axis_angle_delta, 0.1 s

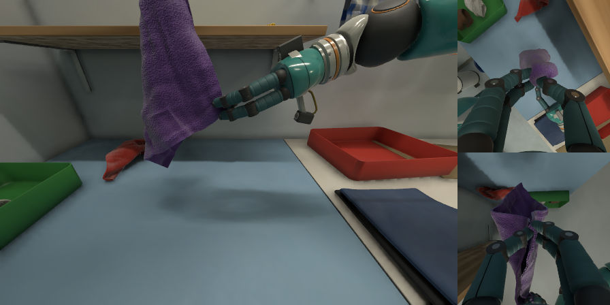R 461 5 233, 1 91 -40, -100 0 -2, 0, tips 0 -8 147, 12 4 147, -12 5 148. L 471 81 422, 18 19 -96, 78 -62 2, 1, tips 0 11 146, 12 -7 146, -12 -5 148. Base. Head 0 29. Camera 199 0 288, 88 0 -48, 0 -100 0

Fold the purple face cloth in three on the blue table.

right position: 0.8 -1.2 0.0; rotation: -0.92 -0.37 -0.09 5.4; gripper: 0.0; thumb: 0.0 1.1 -0.5; index: 0.0 -0.7 -0.3; middle: 0.0 -1.1 -0.5
left position: 0.7 0.5 -0.9; rotation: -0.60 -0.10 0.80 5.0; gripper: 0.0; thumb: 0.0 -1.1 -0.5; index: 0.0 0.6 -0.2; middle: 0.0 0.9 -0.4
base: 0.0 0.0 0.0
head: 0.1 0.1
